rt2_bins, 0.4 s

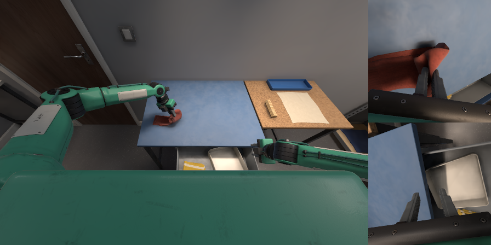R 359 -381 264, 39 1 -92, -92 -1 -39, 39. L 601 70 256, -13 -37 -92, -35 -85 40, 8. Base. Head 0 57. Camera 124 -2 907, 54 0 -84, 0 -100 0

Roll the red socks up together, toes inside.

0 128 128 128 128 128 128 166 128 154 108 57 157 184 245 128 128 128 128 128
